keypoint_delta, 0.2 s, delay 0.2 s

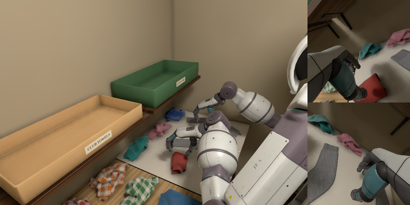R 284 631 1083, -3 100 1, -84 -3 54, 60, tips 21 18 153, 30 98 155, 5 98 154. L 101 630 810, -26 96 7, 93 26 -24, 66, tips 21 -15 153, 30 -101 155, 6 -102 155. Base. Camera 1518, -2 41 91, 100 5 0

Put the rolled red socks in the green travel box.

R500500500496500502504501497t500500500i500500500m500500500 L523504494511505497484495507t500509500i500491500m500491500
